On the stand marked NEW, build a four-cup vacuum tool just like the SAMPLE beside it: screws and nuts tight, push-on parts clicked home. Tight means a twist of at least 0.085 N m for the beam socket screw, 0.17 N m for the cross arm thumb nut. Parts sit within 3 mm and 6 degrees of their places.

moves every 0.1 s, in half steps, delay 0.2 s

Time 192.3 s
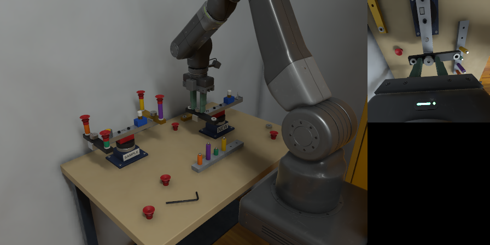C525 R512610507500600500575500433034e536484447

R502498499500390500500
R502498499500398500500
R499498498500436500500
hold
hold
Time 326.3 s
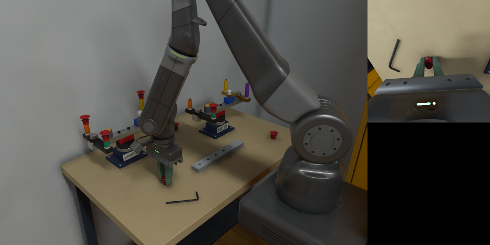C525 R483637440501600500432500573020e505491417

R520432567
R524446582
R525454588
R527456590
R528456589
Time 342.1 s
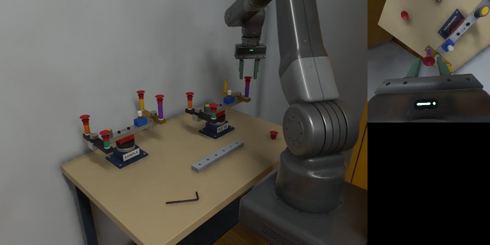C525 R562590539501600502400501504044e560484458

R542540432
R542560432
R540566433
R541564435
R540566436
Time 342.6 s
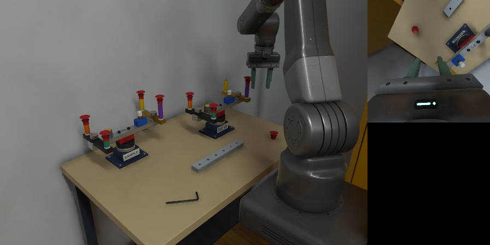C525 R572598523500600501400500504047e565480452

R538570440
R531576447
R523574461497500500500
R512562479
R502542493500500500500
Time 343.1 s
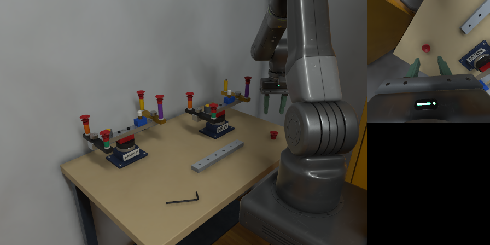C525 R582617508500600501400500504047e568482455

R500518497
hold
R500498497
hold
R499506498
R502520499
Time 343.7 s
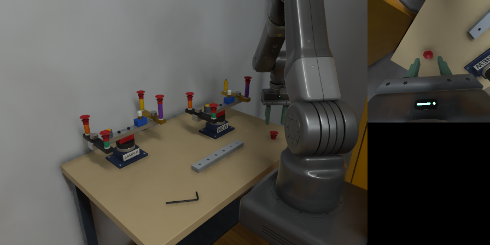C525 R583625506500600500400500504047e569486462

R502534499
R502548499
R500552497
R500540497
R499524498502500499460
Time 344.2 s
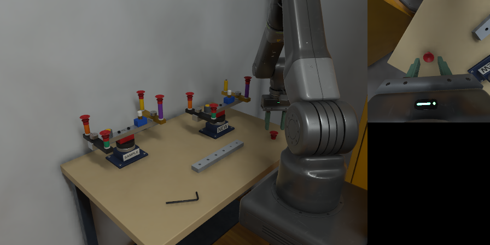C525 R584632507500600500400500504047e569491468

R499510498502500499460
R499502498500500500460
R500500497
R500500497500500500460
R500498497500500500490
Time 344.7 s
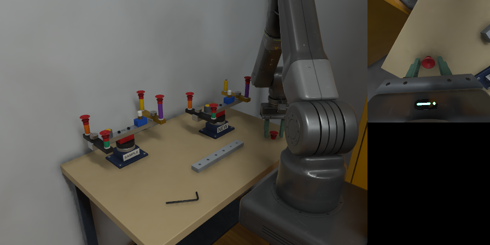C525 R584639507500600500400500504045e569495473

R500500497500500500490
R500500497500500500490
R499498498500500500490
R499500498500500500490
R499500498500500500490
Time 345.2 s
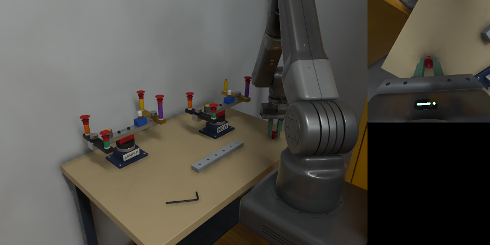C525 R584639507500600500400500504020e569495473

hold
hold
R500472497
R500442497
R499414496
R499398498
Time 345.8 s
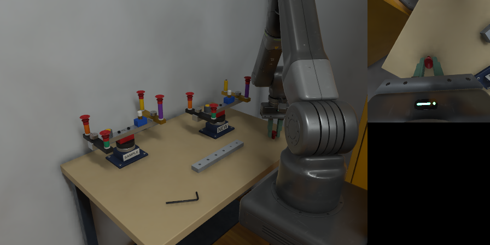C525 R584637507500600500400500504020e569494471

R498390501
R494392505500500500500
R481398521
R469406538
R457420557
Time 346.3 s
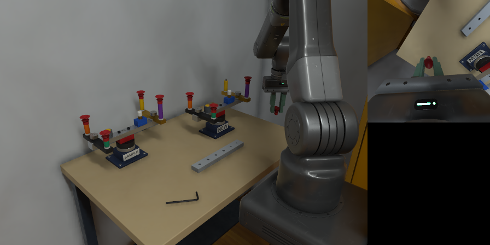C525 R583610507500600500400500504020e569479451

R447434566
R440446574
R438452578
R440454580
R438454578
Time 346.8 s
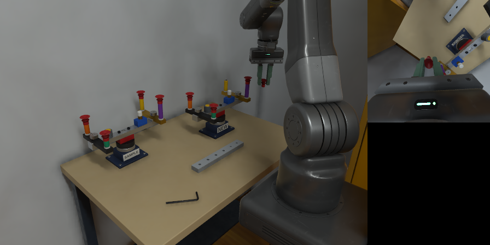C525 R571590523500600500400500504020e565477447

R438456578
R438460578
R438472581
R438492578
R452534560
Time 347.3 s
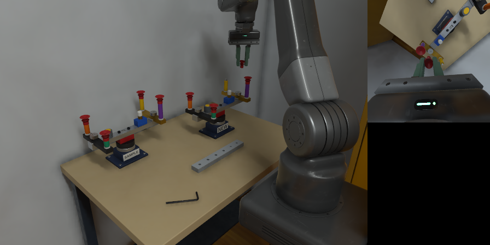C525 R555578545500600500400500504020e558485459

R469570535
R486574515
R497556502
R500530497
hold
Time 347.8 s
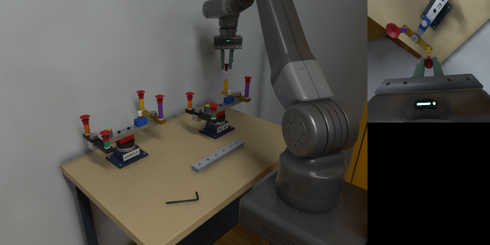C525 R543588559500600499400500504020e551497472

R500498497500500500490
R500498497500500500490
R500498497500500500490
R499498496500500500490
R499498496500500500490
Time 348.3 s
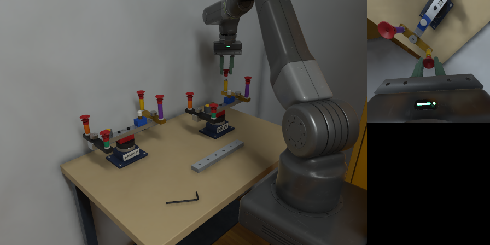C525 R544592559500600500400500504027e551499474

R500498497502500499490
R500498497502500499490
hold
hold
R500504497499500498500
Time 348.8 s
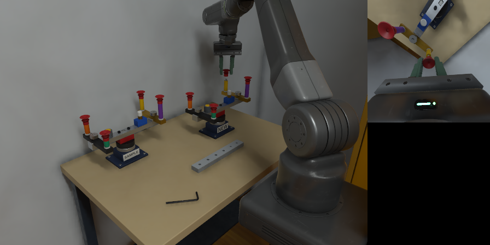C525 R544592559500600500400500504030e551498473

R503512498498500497500
R502516499498500497500
R500514497
R500510497
R500508497
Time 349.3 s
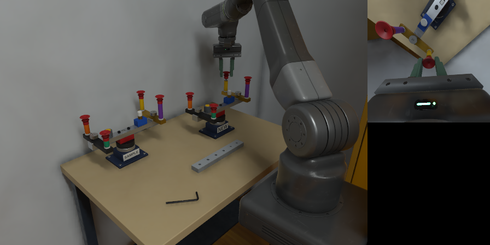C525 R544595559502600499400502504031e550500475

R500510497
R500510497
R500514497
R500518497
hold
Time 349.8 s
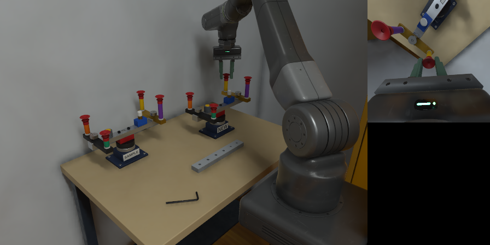C525 R544597559502600499400502504031e550501475

hold
R500510497
R500504497
R500498497
R500494497
hold
R500492497
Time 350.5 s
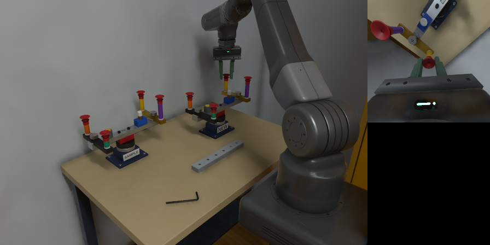C525 R544597559503600499400503504031e550501475

hold
hold
R500498497
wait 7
R500498497500500500513
hold
hold
hold
hold
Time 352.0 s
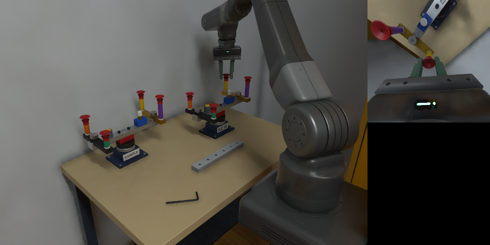C525 R544597559503600499400503504031e550501475

hold
R498492497
R498472497
R498452494501496502500
R490444480501482502500
R482448466500472500503
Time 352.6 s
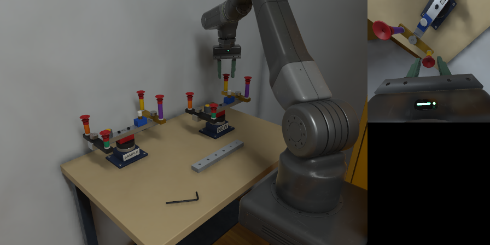C525 R544595559502600499400502504044e550500475

R476452458500468500500
R475456453501466502500
R474458452501466502500
R474458452500466500500
R474458452498466501500
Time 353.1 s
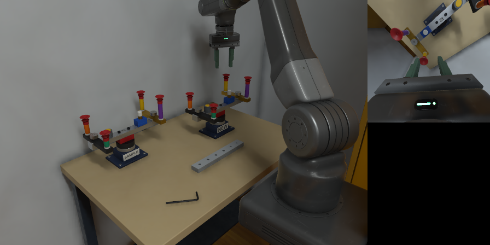C525 R539582551501600500402501480047e550491465

R474458452498466501500
R476458451500466500500
R474458452501466502500
R474458452500466503500
R477468455498470501500
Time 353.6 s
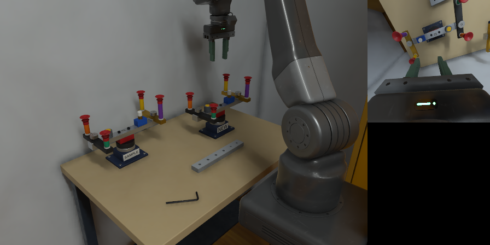C525 R532571539501600500414501449047e550482452

R486496471500482500500
R495520486500492500500
R499518496
R500506497
hold
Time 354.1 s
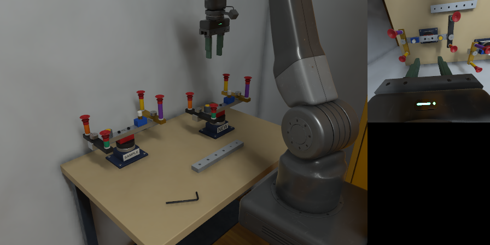C525 R527567530500600501427500432047e550478445

hold
hold
hold
hold
hold
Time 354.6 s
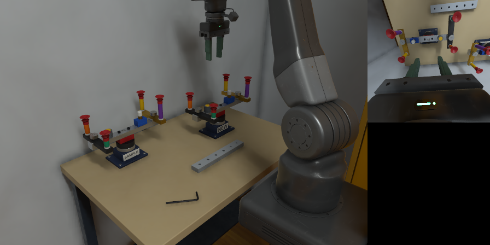C525 R527568530500600500427500432047e550479445

hold
hold
hold
hold
hold
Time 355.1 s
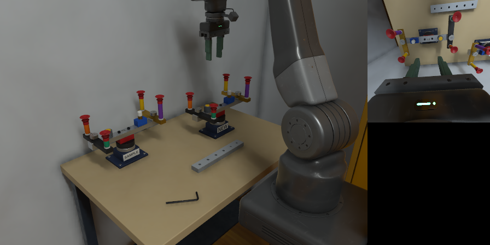C525 R527568530500600500427500432047e550479445

done
